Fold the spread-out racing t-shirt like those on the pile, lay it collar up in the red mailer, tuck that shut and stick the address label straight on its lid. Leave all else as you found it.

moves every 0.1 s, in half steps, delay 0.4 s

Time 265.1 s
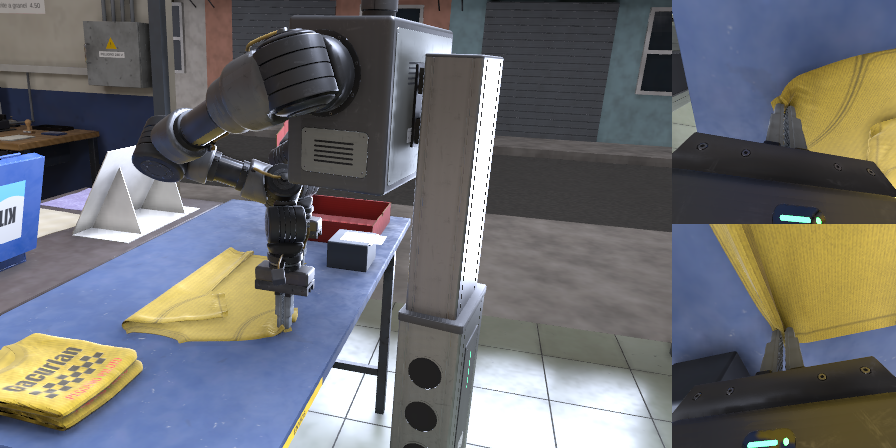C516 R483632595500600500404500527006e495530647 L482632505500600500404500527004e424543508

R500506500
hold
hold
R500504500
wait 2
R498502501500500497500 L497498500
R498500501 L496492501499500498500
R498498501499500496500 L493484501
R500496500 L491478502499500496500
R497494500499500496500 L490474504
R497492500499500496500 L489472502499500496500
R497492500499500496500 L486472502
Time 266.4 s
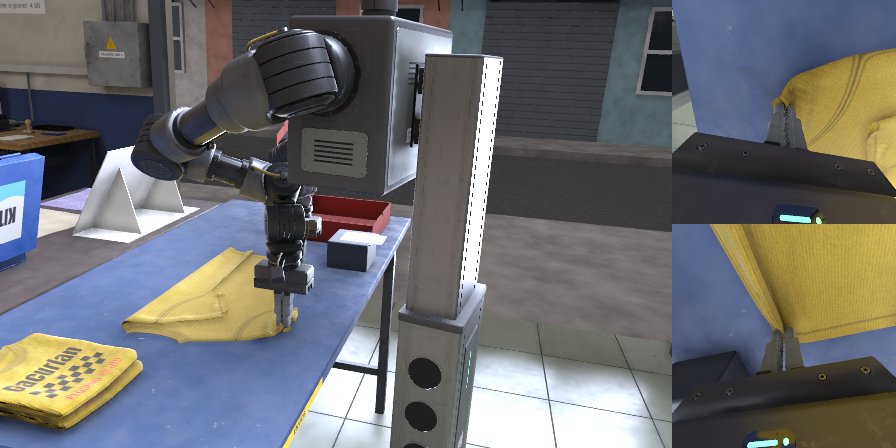C516 R483632595501600500404501527006e495530646 L482631505501600500404501527004e424543508

R497492500498500494500 L484472503499500496500
R496492501499500493500 L481470506499500496500
R496490501498500491500 L480468507498500494500
R496490501496500490500 L477466507498500494500
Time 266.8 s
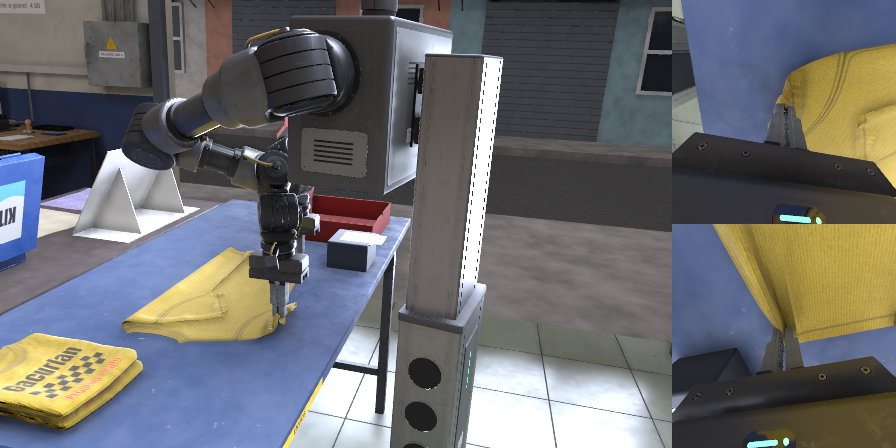C516 R482631595504600499404504527005e494529646 L480626505503600499404503527004e420538507

R494490502496500490500 L471464507499500493500
R491490502498500489500 L467464511498500491500
R490490501497500487500 L464466510498500491500
R489492502497500487500 L460470512498500491500
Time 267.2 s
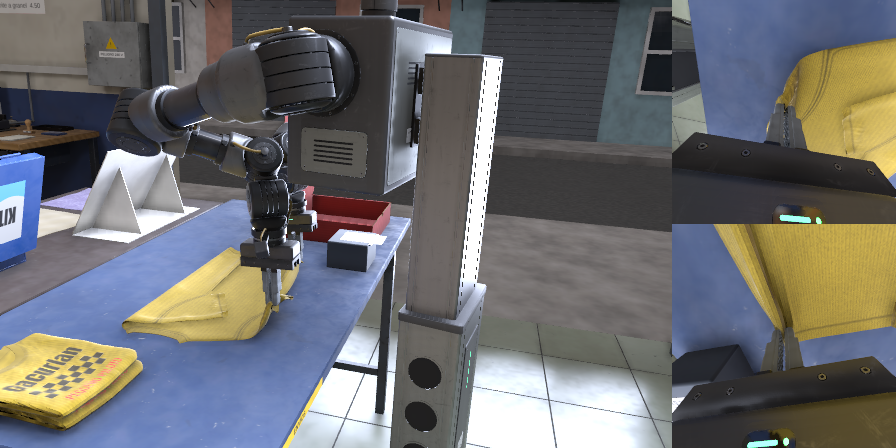C516 R481629596509600497404509527005e492527646 L476619507506600498404506527004e415531504

R490494504497500487500 L458476510498500491500
R488494505497500484500 L455480513498500491500
R486494505495500483500 L452482513498500491500
R483494505495500483500 L451486514498500491500e483470459
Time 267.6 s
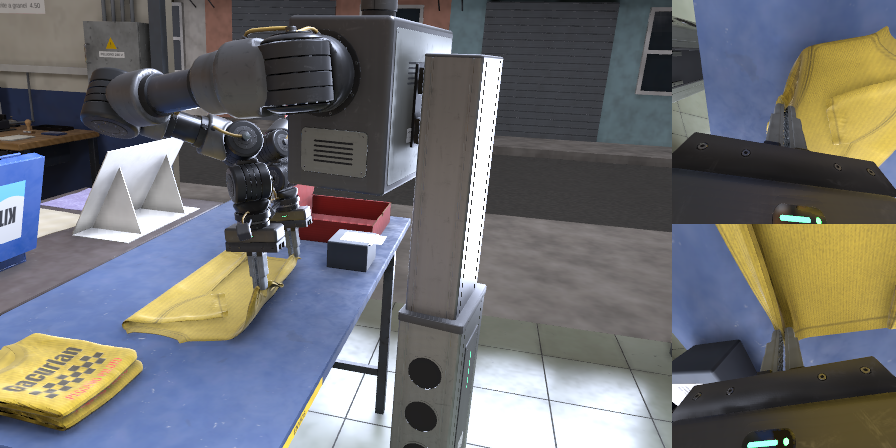C516 R480627596517598495405518526005e490525645 L469612508512599497404512527004e408522496

R483496505495500486500 L451492514498500491500
R486498505495500486500 L451500514496500493500
R487500503495500486500 L452506515499500493500
R487502503497500484500 L454514514499500493500
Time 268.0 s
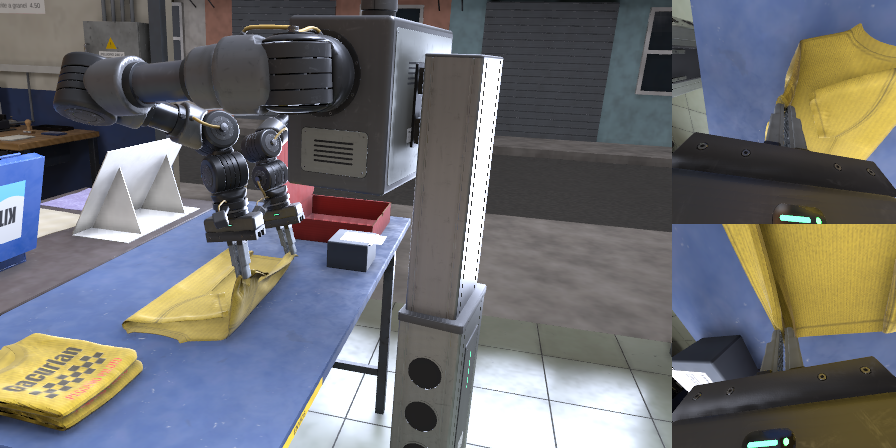C516 R477626597528596492408529526005e487523642 L460608511518598495405518527003e402516485

R487504503497500484500 L455520513499500493500
R487504503495500486500 L458522510498500494500
R488504505495500486500 L463522509498500494500
R490504504497500487500 L467526511498500494500
